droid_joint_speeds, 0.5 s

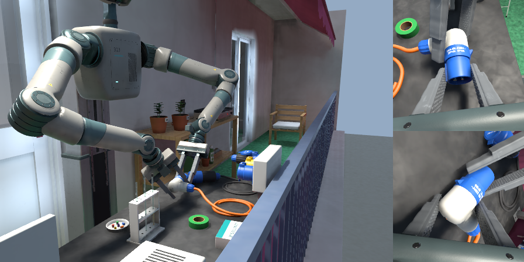R joints 48 53 -93 117 -134 32 -66, 460 -124 57, 22 59 -77, 57 57 60, 64. L joints 74 24 -126 109 27 -17 41, 445 -66 71, 3 -69 -72, -100 -7 3, 45. Torso joints 881. Camera 996 -1081 483, -43 88 -18, 90 44 0

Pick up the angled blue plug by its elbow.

[0.00, 0.00, 0.00, 0.01, 0.00, 0.00, 0.00, 0.57, 0.00, 0.00, 0.00, -0.01, 0.00, 0.02, 0.00, 0.51, 0.000]
